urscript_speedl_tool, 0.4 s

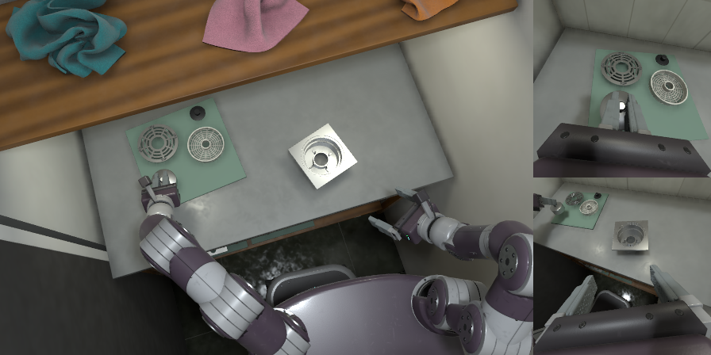R 303 1109 208, -49 73 47, 69 0 73, 94. L -303 1260 321, -17 65 74, 97 0 23, 15. Base. Camera 1356, 0 97 25, 100 0 0

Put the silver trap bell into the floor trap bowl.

speedl(in_tool([-0.001, 0.000, -0.001, 0.00, 0.00, 0.00]), a=5) # right
rq_move(0) # right
speedl(in_tool([0.055, 0.199, -0.059, -0.33, 0.00, 0.27]), a=5) # left
rq_move(255) # left
set_base([0.000, 0.000, 0.000])
